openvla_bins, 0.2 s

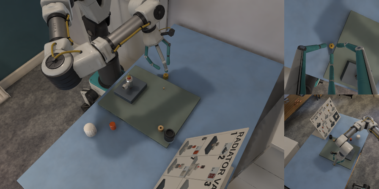R 100 -126 964, 35 64 68, -66 69 -30, 39, tips 0 -26 200, 23 13 200, -22 13 199. Base. Camera 779, -5 -59 -81

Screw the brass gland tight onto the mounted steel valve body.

131 133 133 134 114 138 38 128 134 126 121 124 126 134 124 126 128 128 128
